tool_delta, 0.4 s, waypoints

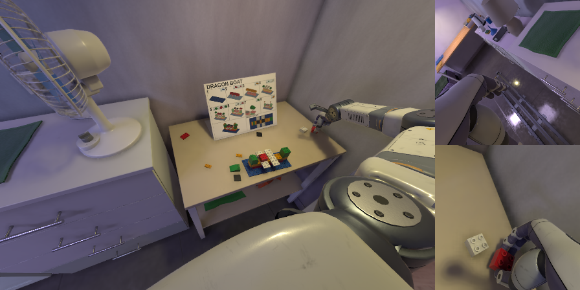R 556 550 616, 0 100 0, 45 0 90, 26, tips 15 26 124, 24 66 125, 6 66 125, -10 41 58, -22 41 53. L -344 80 41, -1 100 -6, 100 2 4, 96, tips 15 12 123, 21 -106 124, 4 -106 125, -13 -107 122, -28 -104 102. Base. Head -29 48. Camera 601, 0 75 67, 100 0 0

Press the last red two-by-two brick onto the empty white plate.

R546418465500501478485t503525492i498486496m499487495r500500498l500501499 L500500500 B500500500 E500500
